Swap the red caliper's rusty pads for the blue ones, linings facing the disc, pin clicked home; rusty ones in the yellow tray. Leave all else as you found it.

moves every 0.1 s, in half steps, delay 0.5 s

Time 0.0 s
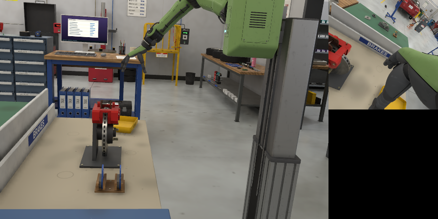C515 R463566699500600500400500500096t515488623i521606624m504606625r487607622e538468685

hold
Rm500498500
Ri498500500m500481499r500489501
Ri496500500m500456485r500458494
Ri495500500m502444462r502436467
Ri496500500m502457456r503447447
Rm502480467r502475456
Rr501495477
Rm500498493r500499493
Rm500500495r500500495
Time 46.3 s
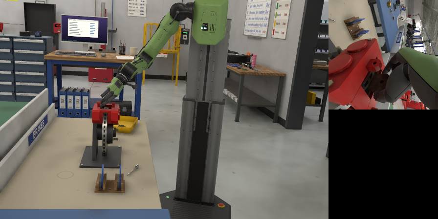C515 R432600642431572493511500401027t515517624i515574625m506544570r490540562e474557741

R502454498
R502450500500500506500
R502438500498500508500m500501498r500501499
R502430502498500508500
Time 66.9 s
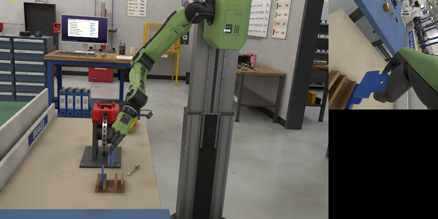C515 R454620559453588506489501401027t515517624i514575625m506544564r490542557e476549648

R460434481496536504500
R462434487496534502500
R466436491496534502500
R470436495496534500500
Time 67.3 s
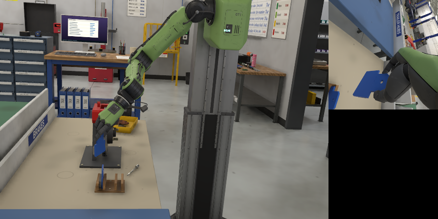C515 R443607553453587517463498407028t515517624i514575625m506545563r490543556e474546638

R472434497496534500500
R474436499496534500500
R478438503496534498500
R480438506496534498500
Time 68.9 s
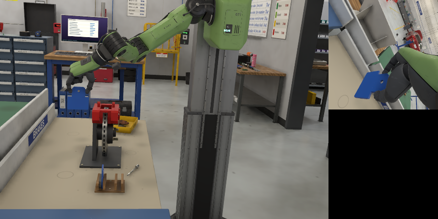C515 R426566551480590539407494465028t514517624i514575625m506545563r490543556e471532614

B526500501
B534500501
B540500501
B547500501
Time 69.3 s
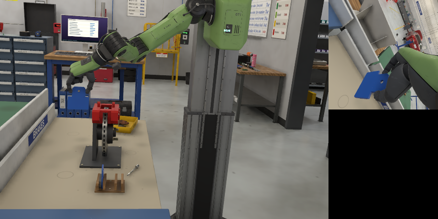C515 R426566550480590539407494465028t514517624i514575625m506545563r490543556e471532612

B552500501
B557500502
B561500502
B564500502
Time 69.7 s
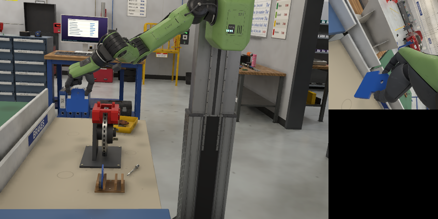C515 R428566537479590539407494464028t514517624i514575625m506545563r490543556e473532598

B568500501
B570500501
B571500502
B571500502
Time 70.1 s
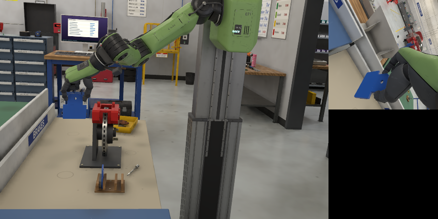C515 R431566517479590539407494464028t514517624i514575625m506545563r490543556e476532580

B570500502
B569500502
B568500502
B564500501
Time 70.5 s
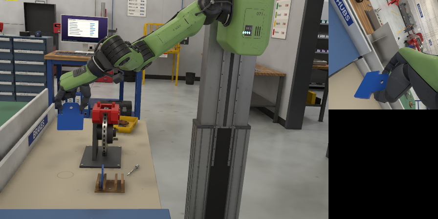C515 R436566483479590539407494464028t514517624i514575625m506545563r490543556e481532543

B560500501
B555500501
B550500501
Rt501516497 B544500501
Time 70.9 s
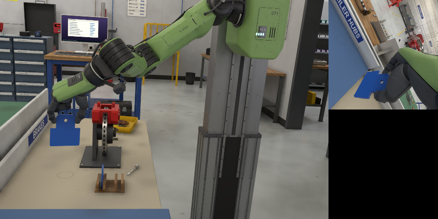C515 R440566456479590539407494463028t514517624i514575625m506545563r490543556e484532520

B538500501
R500496504 B531500501
B524500501
B516500500
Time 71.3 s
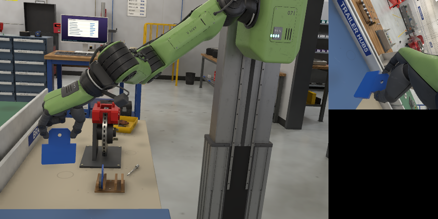C515 R445566426479590539407494463028t514517624i514575625m506545563r490543556e489532488

B508500500
B502500498
B500500492
B500500484
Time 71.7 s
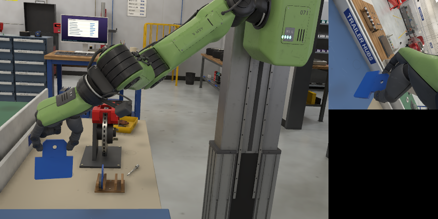C515 R448566410479590539407494463028t514517624i514575625m506545563r490543556e492532473

B500500475
B500500468
B500500461
R500498504 B500500454
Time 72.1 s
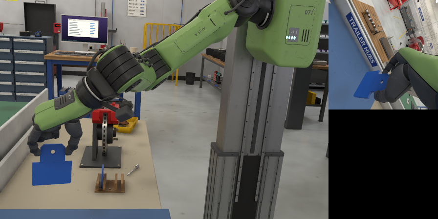C515 R448566407479590539407494463028t515517624i514575625m506545563r490543556e491532472

R500496504 B500500447
B500500441
B500500436
R500498502 B500500432
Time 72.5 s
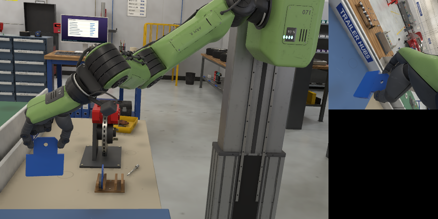C515 R440566417481590540405494469028t515517624i514575625m506545563r490543556e488532478

B500500427
B500500424
B500500421
R502498502500502502500 B500500419
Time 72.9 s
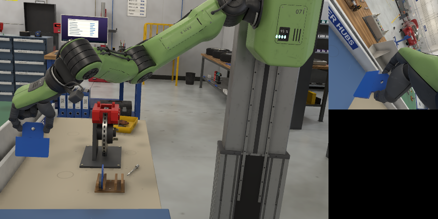C515 R422566447489590543401494487028t515517624i514575625m506545563r490543556e479532501

B500500417
R502496500500500500500 B500500416
B500500417
B500500419
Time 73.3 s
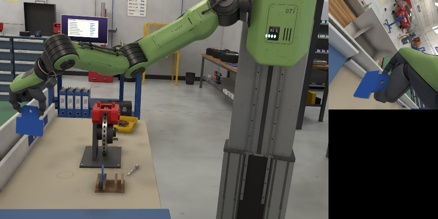C515 R407566487498590544401494509028t515517624i514575625m506545563r490543556e475532527

B500500421
B500500423
B500500426
B500500430
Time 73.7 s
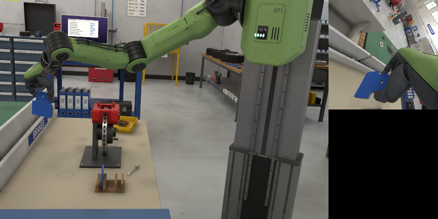C515 R402566535510590543406494534028t515517624i514575625m506545563r490543556e478532557

B500500435
B499500441
R502496496 B499500448
B500500453
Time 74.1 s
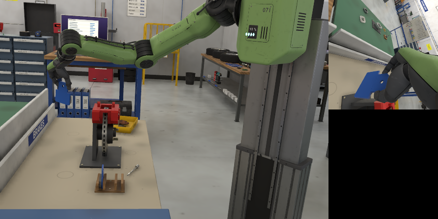C515 R408566580520590540417494555028t515517624i514575625m506545563r490543556e487532583

B501500460
B500500468
R500498496 B500500476
B500500483
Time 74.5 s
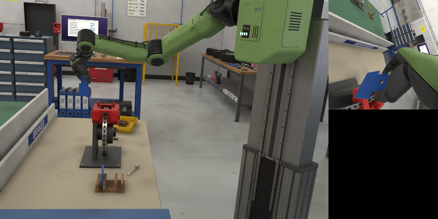C515 R421566614527590535429494570028t515517624i514575625m506545563r490543556e499532601

R500496496 B500500491
hold
hold
R500498498
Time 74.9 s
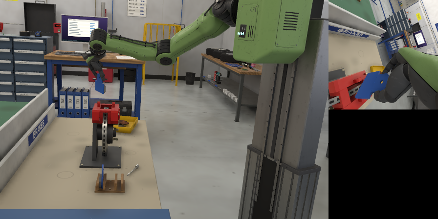C515 R432566633530590532437494578028t515517624i514575625m506545563r490543556e506532611

hold
hold
R506482504498510500500
R512468510498522500500
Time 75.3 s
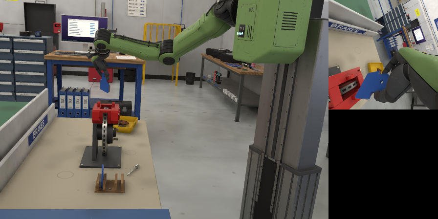C515 R434566637531590531439494579028t515517624i514575625m506545563r490543556e508532612

R511464524498528504500
R511472534500532508500
R507494534498534510500
R503520526494534512500
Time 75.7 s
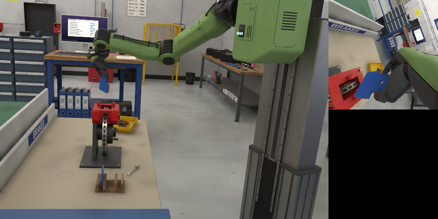C515 R434566636531590530440494580028t515517624i514575625m506545563r490543556e507531612

R500538512492530512500
R496546502492528512500
R498546496492526510500
R500544492492520506500
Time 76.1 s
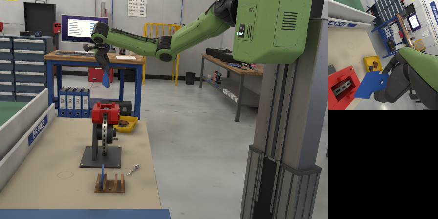C515 R436560642533592522459493591028t515517624i514575625m506545563r490543556e504527612

R500540494496512504500
R500540496498504504500
R502540498500500504500
R502536500
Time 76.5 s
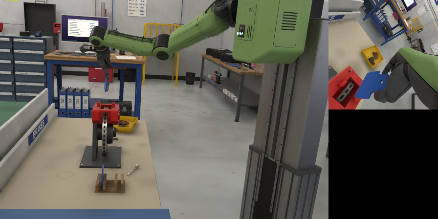C515 R436569644529595508481497598028t515517624i514575625m506545563r490543556e501527608

R500520500
hold
R500496498
hold
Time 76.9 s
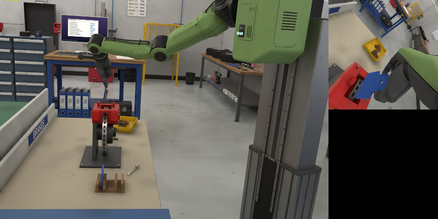C515 R435578643526596503489500599028t515517624i514575625m506545563r490543556e500529605

R500498500t501518497i503482496
R498502500500500502500t501519497i503481496
R496506500500502504500t501519496
R496508500500502504500
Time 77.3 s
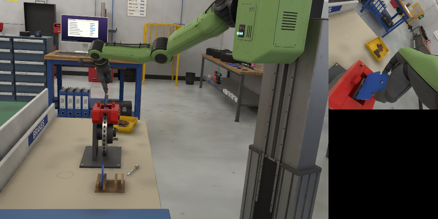C515 R435582643525597503489500599028t515517624i514575625m506545563r490543556e500530605

R494506500500502504500
R496506500500500504500
R498506500
R500508500500500502500
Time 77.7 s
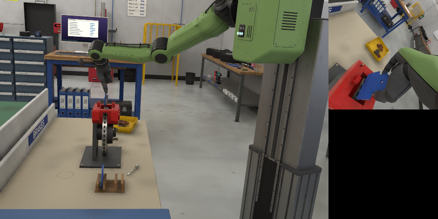C515 R435583643524597503489500599027t515517624i516575625m506545563r490543556e500530605

R498506498
R496504498500500504500
R494500498500500504500
R492498498500500504500
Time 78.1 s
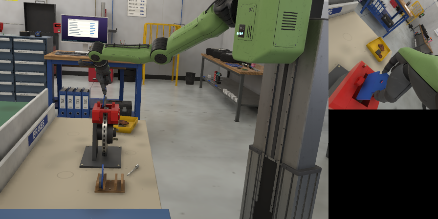C515 R434585643522598502490500599027t515518624i516575625m506545563r490543556e500530604

R492498498500500504500
R492498498500500504500
R492498498500500504500t502519496
R492498498500500504500
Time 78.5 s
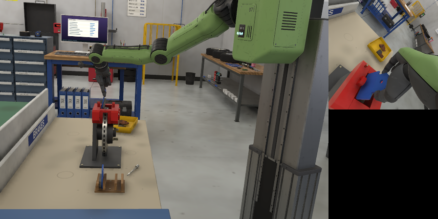C515 R433587643520598502490500599027t515518624i516575625m506545563r490543556e500531604

R492498498500500504500
R494498498500500504500
R496500498
R498502498500500502500
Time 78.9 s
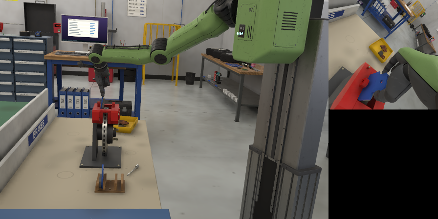C515 R431587643517599502490500599027t515518624i516575625m506545563r490543556e499530603

R500506500
R500508500500500502500
R500508498
R502508498
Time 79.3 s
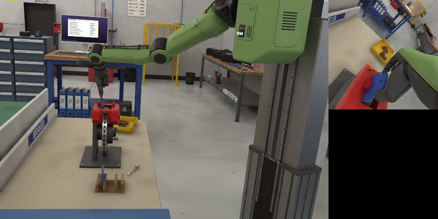C515 R430587643514599501490500599027t515518624i516575625m506545563r490543556e499530603

R502508500
R502508500500500502500
R502508500
R502508498
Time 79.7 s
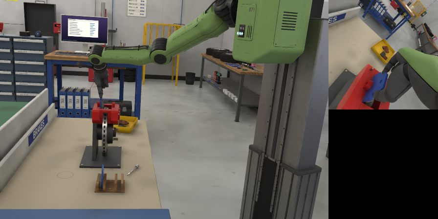C515 R430589643513599501490500599027t515518624i515575625m506545563r490543556e499531603

R500508498
R500508500500500502500
R500508500
R500508500500500502500
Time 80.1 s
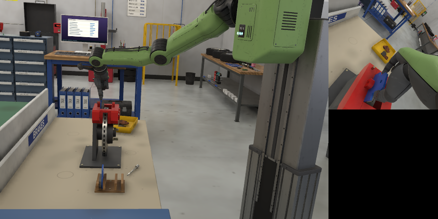C515 R430591643512599501490500599027t515518624i515575625m506545563r490543556e500532602

R500508498
R500508498500500502500
R500508498500500502500
R500508500500500502500
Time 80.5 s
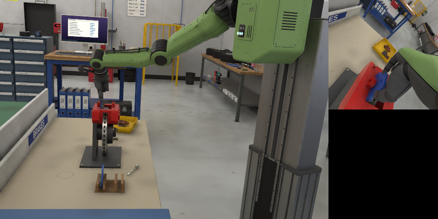C515 R430594643511599501490500599027t515518624i515575625m506545563r490543556e500532602

R500508500500500502500
R500508498500500504500
R500508498
R500508498t503519496
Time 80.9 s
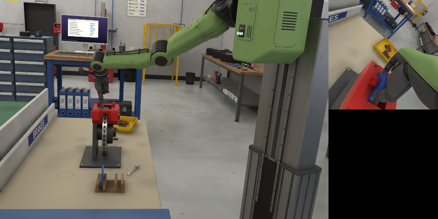C515 R430596643510599501490500599027t515518624i515575625m506545563r490543556e500533602

R500508500500500502500
hold
hold
Rt501516497i501483497
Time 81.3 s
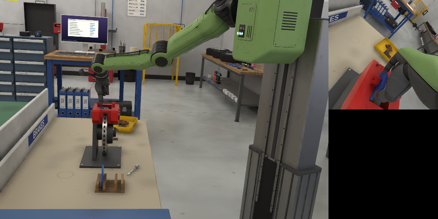C515 R430598643508600501490500599027t515518624i515575625m506545563r490543556e500533601

Rt500507499i500493499
Rt500499500i500501500
Rt500498500i501502500
Rt500497500i501503500
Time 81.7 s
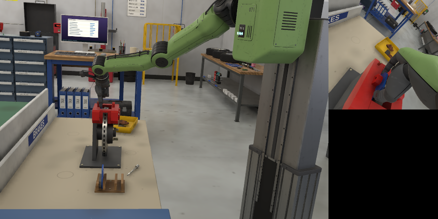C515 R430600643507600500490500599027t516517624i516575625m506545563r490543556e501534601

R500496498t500497500i500504500
R500474498500500496500t500492500i500508500m500499504r500499504
R500450500502500490500t500494500m500498507r500499505
R504440502504502492500i500505500m500498508r500499506
R512442504508506496500t499499500m500500506r500499505
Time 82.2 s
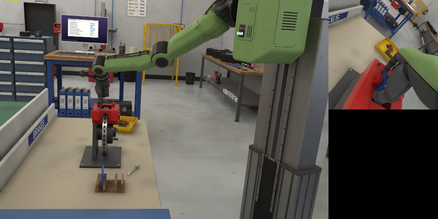C515 R430600643507600500490500599031t516515624i516577626m506545563r490543556e501534601

R530456509516510502500m500501505r500499505
R550472509524512509500
R566488500528512513500
R578500490528510517500
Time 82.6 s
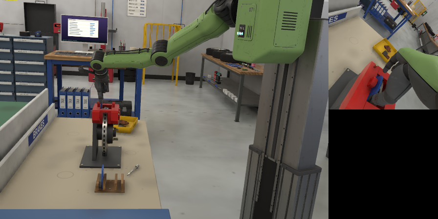C515 R430591643512599502490499600041t516508624i515585626m506543569r490542561e500532603

R588512480526508521500
R595522470520504520500
R595534470514502520500
R593546472506502520500
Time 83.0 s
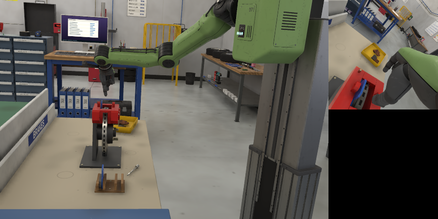C515 R438584645508598515498485599042t515508624i515585626m506544574r490541565e507534609

R585560478498504520500
R576572484492508518500
R560582491486510518500
R544592497482512516500
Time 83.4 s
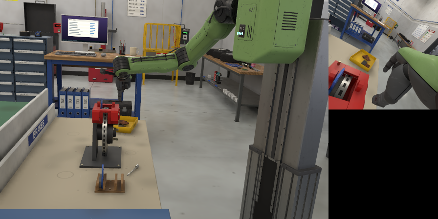C515 R459588640493594533506468594042t515508624i515585626m506544574r490541566e531538623

R530600499480516514500
R518602496480518512500
R510596490480518510500
R508584484482516508500
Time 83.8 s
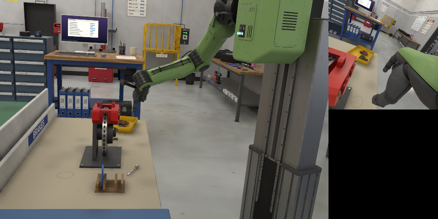C515 R475603637480594529515474595042t515508624i515585626m506544574r490541566e545540626

R509566478486514506500
R507546478490512504500
R504524486494508502500
hold
